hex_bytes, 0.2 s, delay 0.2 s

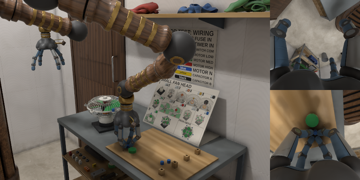R -46 607 1122, 0 100 0, -89 0 45, 15, tips 0 -21 178, 21 3 178, 0 14 176, -14 0 176. L -573 309 1639, 0 100 0, 77 0 -64, 195, tips 0 110 179, 110 0 179, 0 -110 179, -110 0 179. Base. Camera 634, 0 28 96, 100 1 0

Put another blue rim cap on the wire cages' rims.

7F980C78B800800800FF5800800800800800800800800800800800800800800800800800800000800800800800800800800800800800800800800800800
